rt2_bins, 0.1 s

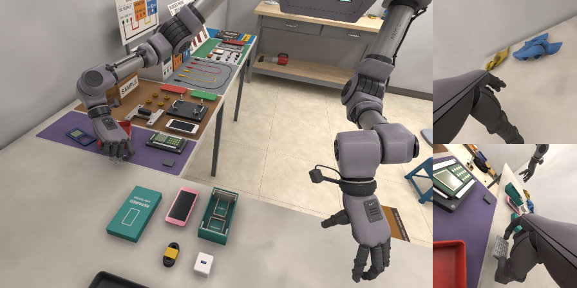R 503 -496 31, 30 -2 -95, 28 96 7, 22, tips 15 21 109, 23 71 110, 5 44 64, -12 42 56, -27 39 52. L 619 152 97, 1 0 -100, -83 -55 -1, 96, tips 15 12 123, 26 -105 124, 5 -106 125, -16 -106 122, -40 -102 103. Base. Camera 942 -80 585, -74 -17 -65, -29 96 8

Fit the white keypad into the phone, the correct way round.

0 125 130 131 128 128 121 236 128 128 128 128 128 128 128 128 128 128 128 128 128 128 128 128 128 128 128 128 128 0 128 128 128 128 128 128 128 128 128 128 128 128 128 128 128 128 128 128
